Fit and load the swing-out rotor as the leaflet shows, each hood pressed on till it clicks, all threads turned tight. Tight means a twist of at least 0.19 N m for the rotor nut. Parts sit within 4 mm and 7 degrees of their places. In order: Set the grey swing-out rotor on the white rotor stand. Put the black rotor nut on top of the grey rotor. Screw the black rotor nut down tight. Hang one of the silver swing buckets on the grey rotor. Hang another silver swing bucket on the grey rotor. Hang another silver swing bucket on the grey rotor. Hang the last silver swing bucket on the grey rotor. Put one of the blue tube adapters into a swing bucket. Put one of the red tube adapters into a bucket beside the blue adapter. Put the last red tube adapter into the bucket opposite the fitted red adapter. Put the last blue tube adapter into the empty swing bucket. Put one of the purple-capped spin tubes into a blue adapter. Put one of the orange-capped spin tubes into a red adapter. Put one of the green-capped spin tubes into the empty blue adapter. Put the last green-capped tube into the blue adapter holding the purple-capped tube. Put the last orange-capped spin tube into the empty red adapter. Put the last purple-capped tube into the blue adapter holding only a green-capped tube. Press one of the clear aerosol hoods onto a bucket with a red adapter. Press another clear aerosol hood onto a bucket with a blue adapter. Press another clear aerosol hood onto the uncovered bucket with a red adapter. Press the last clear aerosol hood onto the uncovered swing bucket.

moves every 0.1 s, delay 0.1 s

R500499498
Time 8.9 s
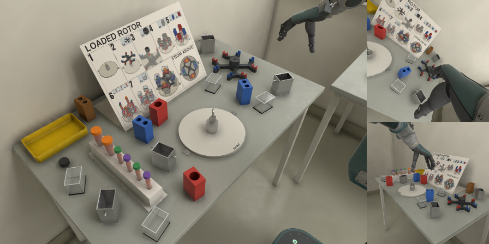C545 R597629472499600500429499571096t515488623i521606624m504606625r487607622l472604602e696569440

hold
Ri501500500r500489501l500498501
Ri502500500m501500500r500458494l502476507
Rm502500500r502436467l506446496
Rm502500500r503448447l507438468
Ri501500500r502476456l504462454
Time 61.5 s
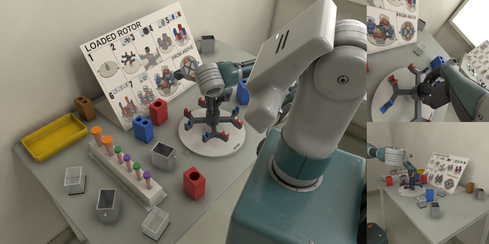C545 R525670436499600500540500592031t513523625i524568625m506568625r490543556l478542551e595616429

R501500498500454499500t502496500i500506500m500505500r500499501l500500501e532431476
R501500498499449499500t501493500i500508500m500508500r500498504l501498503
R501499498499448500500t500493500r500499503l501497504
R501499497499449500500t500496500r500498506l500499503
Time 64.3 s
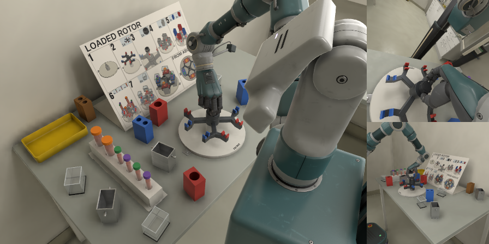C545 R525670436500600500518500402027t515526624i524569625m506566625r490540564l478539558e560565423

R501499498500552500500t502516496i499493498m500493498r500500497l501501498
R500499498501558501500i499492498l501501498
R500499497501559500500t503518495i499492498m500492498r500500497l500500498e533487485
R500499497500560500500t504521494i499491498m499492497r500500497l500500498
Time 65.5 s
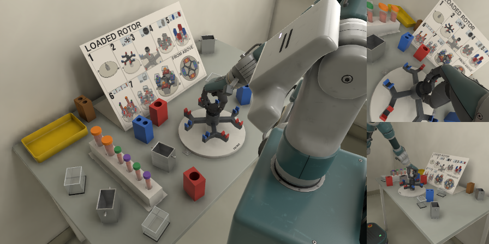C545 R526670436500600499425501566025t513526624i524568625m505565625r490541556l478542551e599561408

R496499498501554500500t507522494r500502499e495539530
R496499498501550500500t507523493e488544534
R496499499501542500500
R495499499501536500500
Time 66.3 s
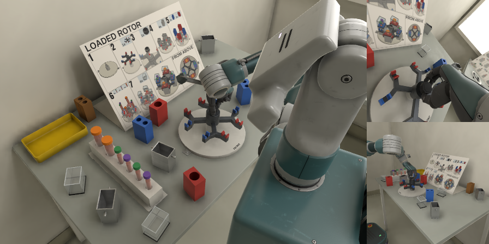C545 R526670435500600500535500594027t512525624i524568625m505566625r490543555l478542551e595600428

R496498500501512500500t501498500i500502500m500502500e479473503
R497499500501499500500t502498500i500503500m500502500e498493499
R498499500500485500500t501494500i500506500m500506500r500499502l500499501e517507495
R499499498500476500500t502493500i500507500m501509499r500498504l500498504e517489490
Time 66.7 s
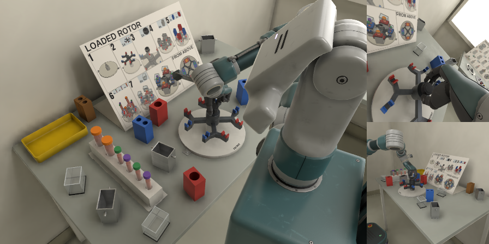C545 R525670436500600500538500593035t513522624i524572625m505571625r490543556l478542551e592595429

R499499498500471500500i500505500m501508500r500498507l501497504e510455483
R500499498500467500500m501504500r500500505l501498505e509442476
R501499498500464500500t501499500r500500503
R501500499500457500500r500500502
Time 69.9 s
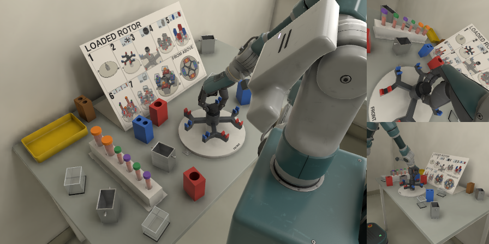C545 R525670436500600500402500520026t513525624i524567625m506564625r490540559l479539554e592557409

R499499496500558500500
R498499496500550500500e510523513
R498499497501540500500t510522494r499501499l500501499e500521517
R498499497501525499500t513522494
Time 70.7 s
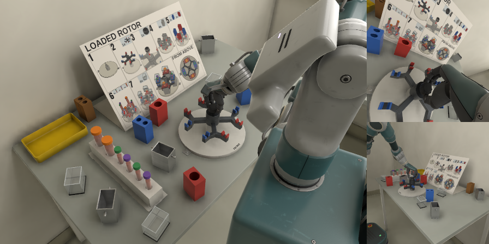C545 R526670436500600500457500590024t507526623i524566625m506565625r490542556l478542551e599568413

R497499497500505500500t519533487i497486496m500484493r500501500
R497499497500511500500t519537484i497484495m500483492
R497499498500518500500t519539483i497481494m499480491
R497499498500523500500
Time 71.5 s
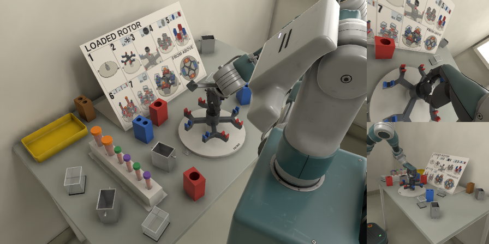C545 R526670436500600500495500600021t505528623i526564625m506564625r490543556l478542551e597578420

Ri495482493r500500499
hold
Rt519535486m499482492
R497498498t512516496i497492498m500492497
Rt501500500i501500500m501500500r500500501
R498497498t502499500i501501500m501501500
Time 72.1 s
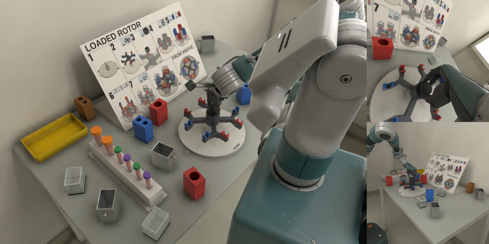C545 R525670436500600500496500600021t503528623i525564625m504564625r490543556l478542551e597579421

R498496498t502498500i501502500m500501500
R498492498t502498500i500502500m500501500e499491496
R498485498t502497500i500504500m500503499
R501474498500495500500t507491501i499509500m501509499r500499504l500499501
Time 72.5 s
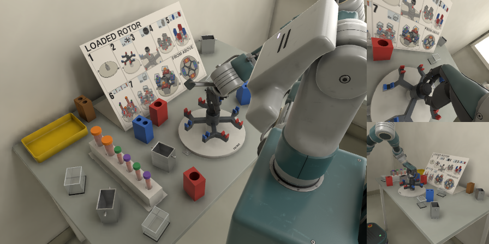C545 R525669436500600500497500600027t504525623i527567625m505567626r490543557l478542551e596578421

R504464498500488500500t510492501i498507500m501510499l501498505
R513461498500479500500t508495501m501505500l500499504
R523465497499471500500t505500500i498501500r500497504l500499503
R532476496499469500500t502502500r500498504l500500502e546480434
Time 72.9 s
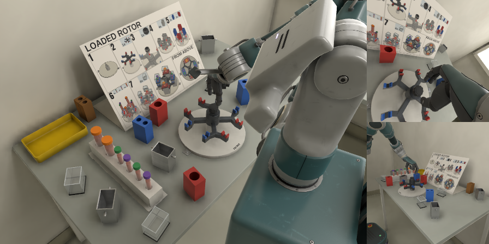C545 R527656435500600500480500598044t513517624i525574625m506577625r490542560l479540555e603564407

R536488496500470500500e544499443
R535498497500472500500r500500502l500500502e532503454
R533503498500477500500r500500502e524507464
R525507498500483500500l500500502e522515478
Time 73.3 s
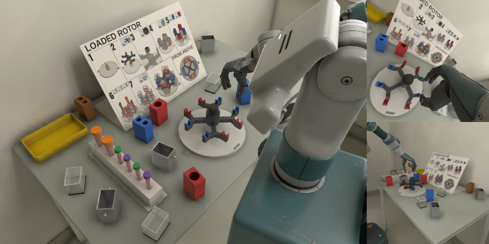C545 R542650434500600499441501581041t515519624i524575625m506575625r490540564l478540557e620559382

R514511498500490500500r500501501e517518493
R505511499500495500500l501499502e509514503
Re503507504
R499501499501499499500
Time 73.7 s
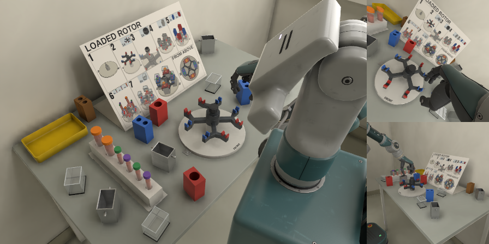C545 R549654434499600500428500569041t515519624i524575625m506575625r490540566l479539559e627565377

hold
hold
B500498501
B498494503
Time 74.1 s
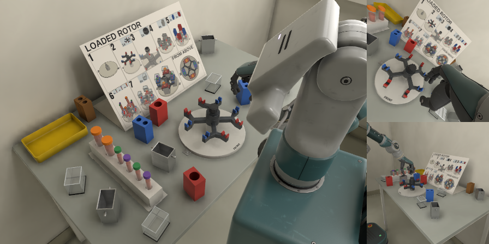C545 R549653434500600500428500569041t515519624i524575625m506575625r490540566l479539560e627565376

B496487507
B495479511
B494472515
B492466518
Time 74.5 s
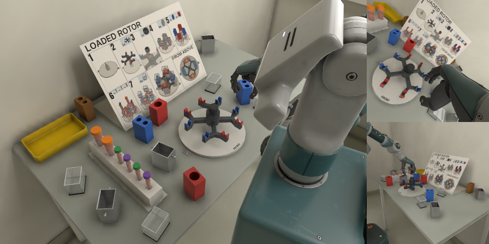C545 R550653437500600501426500568041t515519624i524575625m506575625r490540566l479539560e629565382

B490461521
B490457523
B489454525
B489451526
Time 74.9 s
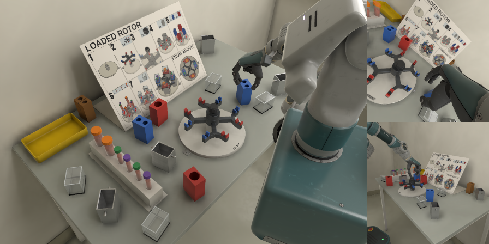C545 R554654449500600500423500563041t515519624i524575625m506575625r490540566l479539560e636565398

B489450527
B489450527
B489451526
B489453525
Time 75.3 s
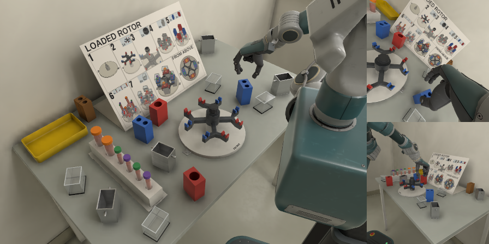C545 R557654467500600500417500556041t515519624i524575625m506575625r490540566l479539560e644565427

B490456523
B491461521
B492466519
R498500498 B493472516
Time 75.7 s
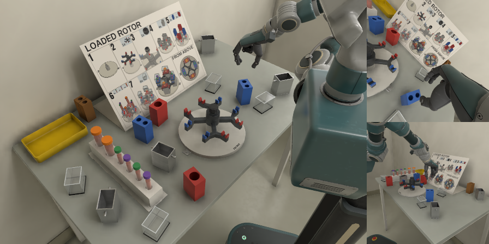C545 R559654480500600500414500551041t515519624i524575625m506575625r490540566l479539560e647565441

B494478512
B496485508
B498492504
hold
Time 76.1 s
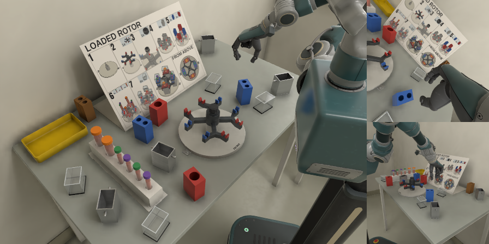C545 R559654487500600500412500548041t515519624i524575625m506575625r490540566l479539560e649565452

hold
hold
hold
hold
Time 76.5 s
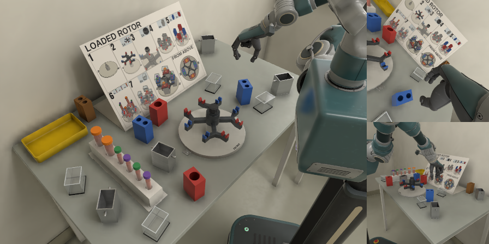C545 R559653487500600500412500548041t515519624i524575625m506575625r490540566l479539560e649565453

hold
hold
R500500499t500499500i500501500m500501500
R505499500500497500500t500493500i500507500m500507500e506506497
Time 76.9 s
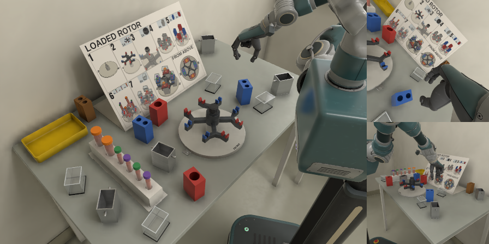C545 R559654488500600500412500548041t515519624i524575625m506575625r490540566l479539560e649565453

R510498501500493500500t500488500i500511500m500511500e515515494
R517498502500486499500i500510500e528535493
R522499502500480499500
R526500502499473500500
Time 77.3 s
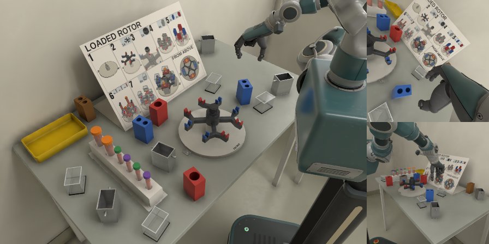C545 R564653489500600500406500535062t514508624i524585625m506585625r490540566l479539560e656572451

R528500503499466500500
R528500503500461500500
R527501503500458500500
R527502503500457500500
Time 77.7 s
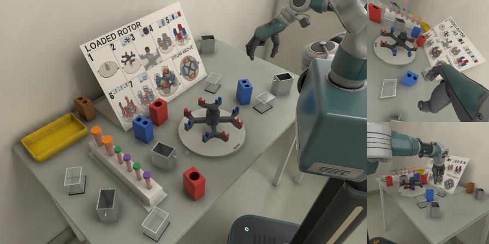C545 R577653490499600500401500485064t514507624i524586625m506586625r490540566l479539560e666595449

R527503504500457499500
R527505504500456499500
R527507504500456499500
R526509504500456498500e485497522
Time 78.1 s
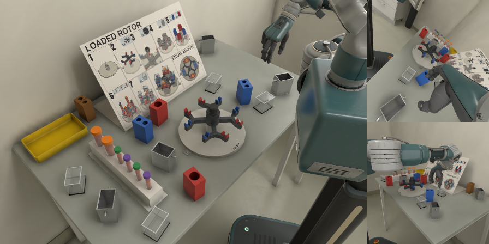C545 R588655492498600500429499429065t514507624i524586625m506586625r490540566l479539560e664604456

R526511504501457498500e485493520
R524516504501458498500e485488518
R522521504501459499500e483479517
R518524503500463499500e481473516
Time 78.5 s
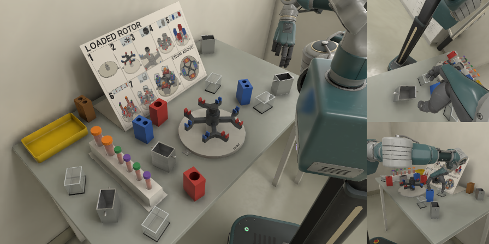C545 R599661494499600500484500401065t514507624i524586625m506586625r490540566l479539560e658602463

R512525501500470499500e483483515
R507523500500478499500
R503518500501486499500
R501512499501493499500
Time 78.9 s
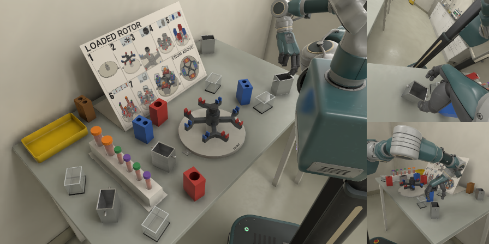C545 R604671494500600499523500403065t514507624i524586625m506586625r490540566l479539560e652595468

R499505499
R499501499500500500500
hold
hold
hold
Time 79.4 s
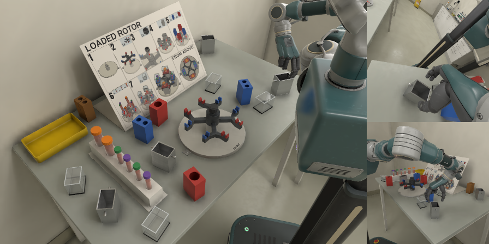C545 R604673494500600500527500404065t514507624i524586625m506586625r490540566l479539560e651596470

hold
hold
R498499499
R497499499
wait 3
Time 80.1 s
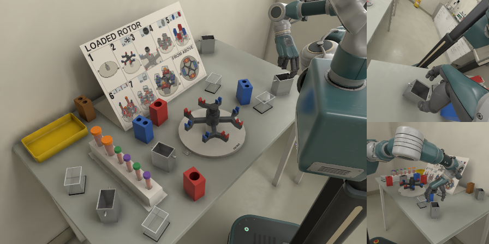C545 R603673494500600500527500404065t514507624i524586625m506586625r490540566l479539560e651596470

R499505498t501507500i500495500m500495500
R499511498500501500500
R499517498i500495500m500495500
R499520499t500505500i500495500m500495500
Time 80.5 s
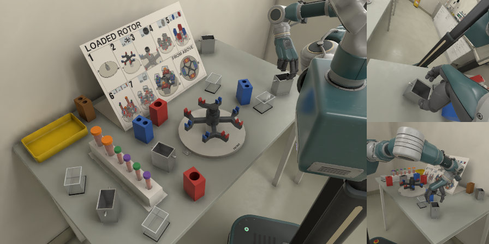C545 R603676494500600500526500403055t515512624i524582625m506582625r490540566l479539560e651596470

R499517499i500495500m500495500
R499512499t500504500i500495500m500495500
R499506499t500503500i500495500m500495500
Rt500504500i500495500m500500501
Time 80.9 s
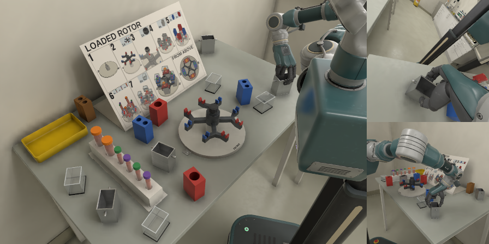C545 R603683494500600500526500403045t515517624i524577625m506577625r490540566l479539560e649598472

Rt500499500i500501500m500501500
Rt500510499i499495499m500495498r500500499l500501499
R499498500t501522496i499489498m500488497r500500497l500500497
R499492499t502530492i499484497m499484495l501500497
R499482498i499484497r500500497l501500497
R496468494500498500500t503531491i498483496m499483495r500500497l501501497
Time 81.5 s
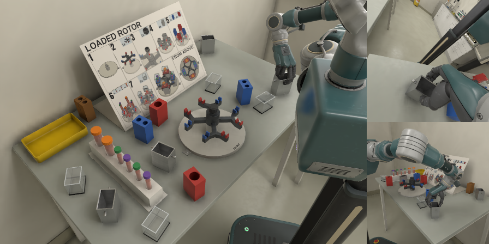C545 R603682494500600500526500403040t515519624i524575625m506575625r490540563l479539557e650597472

R491456489500496500500
R482452479500494500500r500500497l500500498
R474456469500493500500r500500497l500500498e496485499
R467465461500492500500
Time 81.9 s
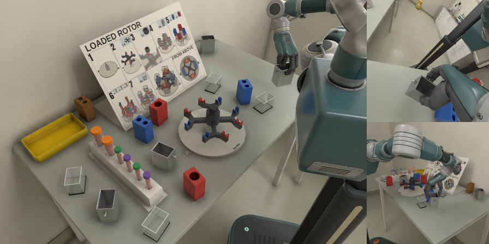C545 R599666490500600500531500405040t516519624i523574625m506574625r491540561l479540555e652594469

R463473457500491499500t502532490m500485495r499501497l500501498
R461480455500490500500
R460485454499489500500
R459490453499489500500r500501499l500501499
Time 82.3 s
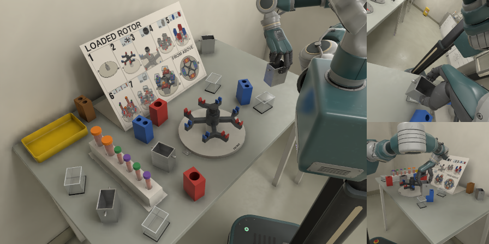C545 R582653470500600501545501411040t515519624i523574625m507574625r490541557l479541552e643593476

R459493452499489500500
R459495452499490500500
R458496452499490501500r500502499
R458498452499490501500
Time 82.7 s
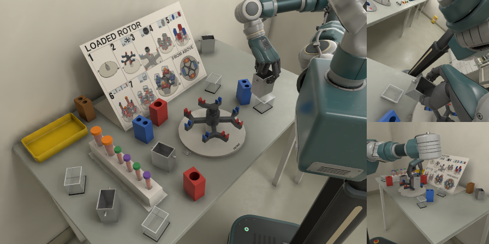C545 R568651453501600501557500418040t515519624i523574625m507574625r490542556l478541551e628600487

R458500451499491500500
R460501453500492500500e415537509
R463502456500494501500e424527499
R471505464500495501500
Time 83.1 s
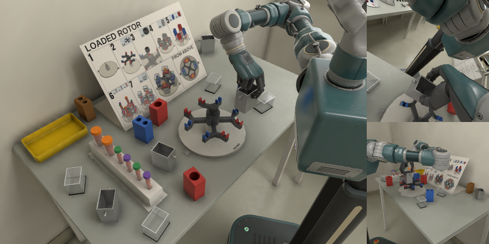C545 R550651433501600500568500427040t515519624i523574625m507574625r490543556l478541551e592617496

R479510473
R490512485
R497512495
R501507499499499501500
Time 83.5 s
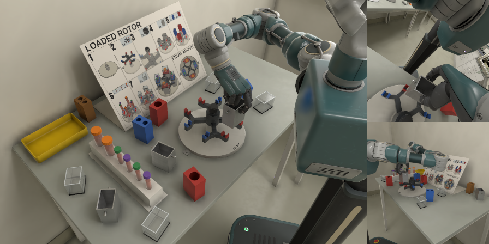C545 R540655421501600501571500430040t515519624i523574625m507574625r490543556l478541551e573624493

hold
R500499499500500500500
hold
hold
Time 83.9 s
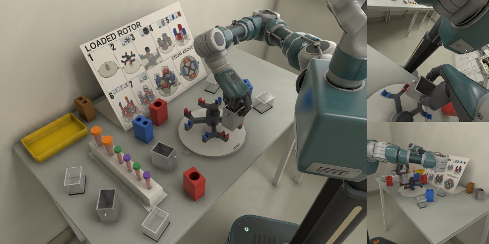C545 R540658421500600500572500430040t515519624i523574625m507574625r490543556l478541551e573625493

hold
R501498498
hold
hold
R501498499
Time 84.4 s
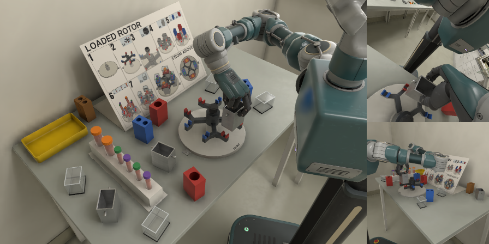C545 R540658421500600500572500430040t515519624i523574625m507574625r490543556l478541551e573625493

hold
hold
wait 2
R502498498
hold
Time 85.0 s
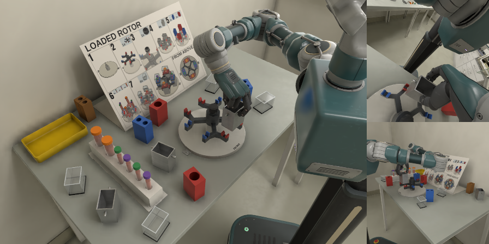C545 R540658421500600500572500430040t515519624i523574625m507574625r490543556l478541551e573625493

hold
hold
R501501497500499500500
R501504495
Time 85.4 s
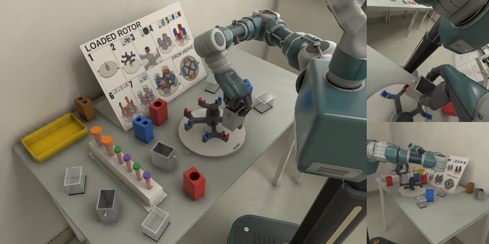C545 R540657421500600500572500430040t515519624i523574625m507574625r490543556l478541551e573625493

R501507496500499500500
R501507498
R500506498
R500505498
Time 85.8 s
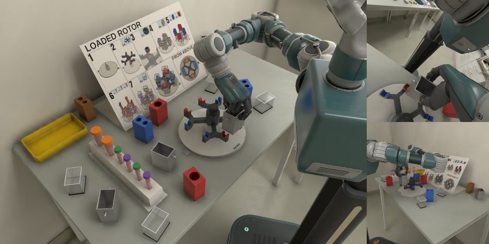C545 R541661420500600500573500431040t515519624i523574625m507574625r490543556l478541551e573626493

R501503498
R501500499
hold
hold
R500503499
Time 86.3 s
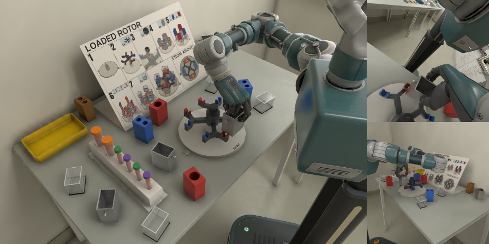C545 R540663420500600500573499431040t515519624i523574625m507574625r490543556l478541551e573627493

R500509498
R501518498
R501524498
R501525498
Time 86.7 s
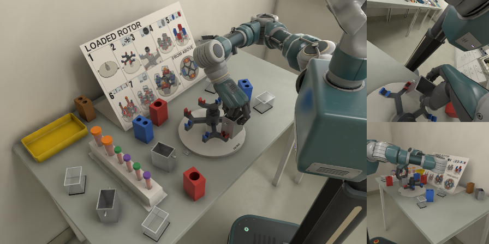C545 R540667420500600500573500431040t515519624i523574625m507574625r490543556l478541551e574628493

R500522498
R500517498
R501511498
R501504498
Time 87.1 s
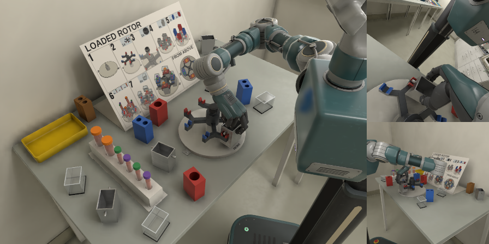C545 R540677420500600500573499431040t515519624i523574625m507574625r490543556l478541551e575632492

Ri499484497
hold
R501498499
R501499499t501525494i499488498m499488497
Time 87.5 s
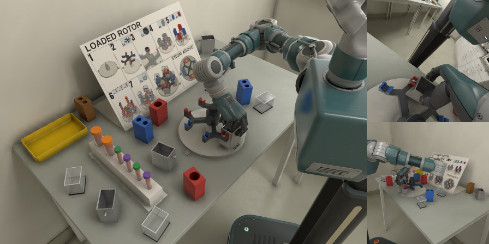C545 R540679419500600500573500431040t515519624i524574625m507574625r490543556l478541551e575633492

Rt500508498i500496499m500496499
R501498499t500499500i500501500m500501500
R501497499t500499500i500501500
R500495499t500499500i500502500m500502500
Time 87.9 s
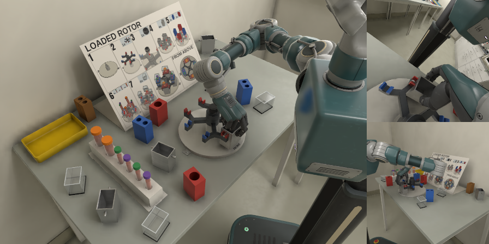C545 R540679419500600500573500431043t515518624i524575626m507575626r490543556l478541551e575633492

R500490499t500499500i500502500m500502500
R500484497t500497500i500504500m500504500e498491502
R497480492501503500500t500491500i500509500m500508500r500498504l500499501
R491481485501507500500t500491500i500509500m500509500l500498505
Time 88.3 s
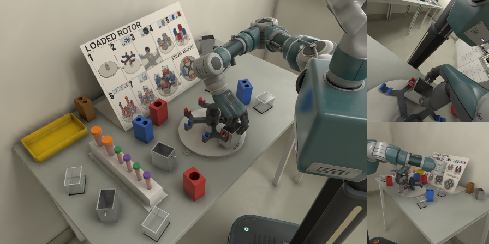C545 R540675419500600500573500431047t515516624i524578626m507578626r490543556l478541551e574631492

R481487474500514500500r500498507l500499504
R473492465500521500500r500500504l500499503
R466496463500528500500r500500502l501500502
R462499466500532501500r500500502
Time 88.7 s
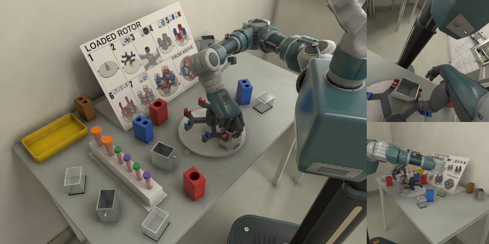C545 R533669410501600500558500418065t515507624i524586626m507586626r490541562l478540555e565632489

R459501472500533501500l500500502
R457501478500534501500t500501500r500500502l500500502
R454501484500535501500r500500502e488499495
R452501490500534501500l500500502
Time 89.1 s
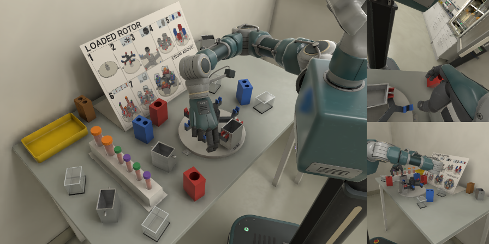C545 R513669397501600500508500400065t515507624i524587626m507587626r490541564l478540558e554634484

R450502497500533501500r500499501
R450503502500530501500
R455505506500525501500l501500500
R462506508500519501500
